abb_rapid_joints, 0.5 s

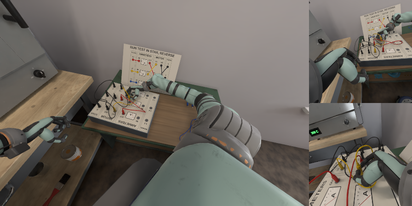R joints 17 57 -14 90 133 -61 16, 479 -276 118, -20 83 -52, 98 20 -6, 2, tips 16 28 90, 16 47 91, 5 38 53. L joints 48 39 -32 125 87 -91 75, 416 19 225, -25 -40 -88, -85 53 0, 11, tips 14 -22 90, 14 -57 92, 6 -36 62. Torso joints 218. Base. Head -46 46. Camera 128 -60 609, 36 -50 -79, -72 -69 11
T_ROB_R: MoveAbsJ [17.2,57.2,-13.7,89.8,132.8,-60.6,15.7], vmax, fine, tool0;
T_ROB_R: g_MoveTo 2.0;
T_ROB_R: Set_thumb [16.1,28.0,89.7];
T_ROB_R: Set_index [15.6,46.9,91.2];
T_ROB_R: Set_middle [5.1,38.2,52.6];
T_ROB_L: MoveAbsJ [48.2,38.6,-32.1,124.9,86.7,-90.9,75.4], vmax, fine, tool0;
T_ROB_L: g_MoveTo 11.4;
T_ROB_L: Set_thumb [14.1,-22.5,90.3];
T_ROB_L: Set_index [14.3,-56.5,91.5];
T_ROB_L: Set_middle [5.5,-36.5,62.5];
Set_torso [217.9];
Set_base [0.0,0.0,0.0];
Set_head [-46.4,46.0];

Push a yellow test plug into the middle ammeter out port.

T_ROB_R: MoveAbsJ [14.9,51.6,-9.6,86.7,136.9,-62.2,7.0], vmax, fine, tool0;
T_ROB_R: g_MoveTo 0.0;
T_ROB_R: Set_thumb [17.3,36.4,86.4];
T_ROB_R: Set_index [17.1,38.0,85.5];
T_ROB_R: Set_middle [5.1,37.8,52.6];
T_ROB_L: g_MoveTo 11.3;
T_ROB_L: Set_thumb [14.5,-22.1,90.0];
T_ROB_L: Set_index [13.9,-56.4,91.5];
T_ROB_L: Set_middle [5.5,-36.5,62.6];
Set_head [-46.3,45.9];
